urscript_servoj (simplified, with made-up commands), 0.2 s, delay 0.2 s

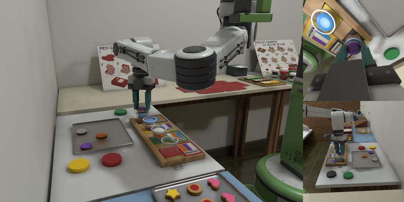R joints -50 78 91 121 -79 -96 -132, 675 -64 80, 0 0 -100, 88 -48 0, 37. Torso joints 336. Base. Camera 811 800 372, -19 -94 -30, -98 20 -1
servoj([-0.8759, 1.3556, 1.5804, 2.1170, -1.3765, -1.6755, -2.2982])
rq_move(155)
set_torso([0.336])
set_base([0.000, 0.000, 0.0000])

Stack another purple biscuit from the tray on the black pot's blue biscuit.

servoj([-0.8818, 1.3446, 1.5986, 2.1112, -1.3667, -1.6628, -2.2701])
rq_move(160)
set_base([0.000, 0.000, 0.0001])
